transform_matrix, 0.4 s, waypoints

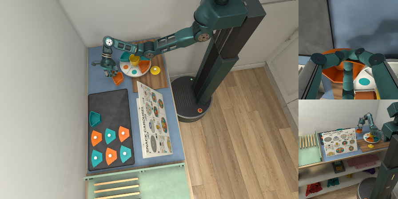R 675 35 116, 3 17 -98, -53 -83 -16, 0, tips 0 -6 151, 6 4 152, -9 5 152. Base. Camera 434 668 1117, 1 -37 -93, -99 14 -6
matrix: 0.850 -0.526 0.031 0.675 -0.523 -0.835 0.174 0.035 -0.065 -0.164 -0.984 0.116; gripper: 0.000; thumb: 0.000 -0.006 0.151; index: 0.006 0.004 0.152; middle: -0.009 0.005 0.152
base: 0.000 0.000 0.000

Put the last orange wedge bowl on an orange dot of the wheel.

matrix: 0.904 -0.424 -0.049 0.641 -0.403 -0.885 0.235 -0.053 -0.143 -0.193 -0.971 0.129; gripper: 0.005; thumb: 0.000 0.007 0.143; index: -0.012 -0.006 0.139; middle: 0.011 -0.006 0.139
